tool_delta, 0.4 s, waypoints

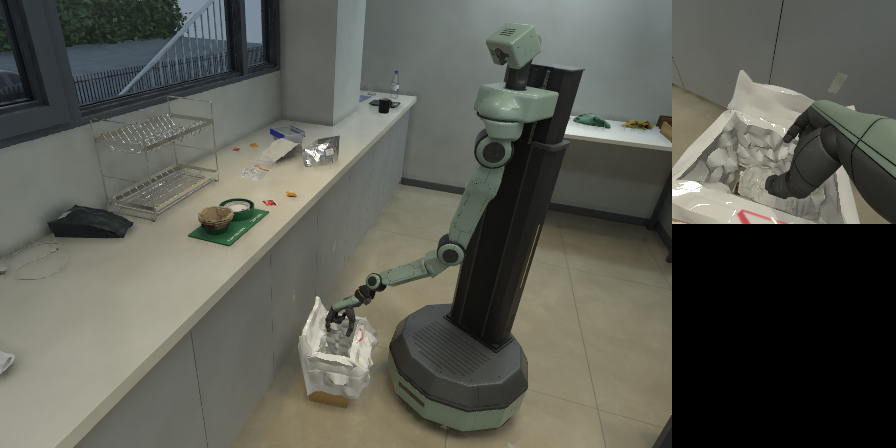R 66 1239 1395, -10 94 -33, -96 0 29, 42, tips 19 14 149, 19 99 150, 8 52 90, -14 49 80. Base. Camera 1534, 2 47 88, 100 -4 0

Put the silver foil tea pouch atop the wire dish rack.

R503500491500500500499t500500500i501500499m500501499r500500500 B500500500
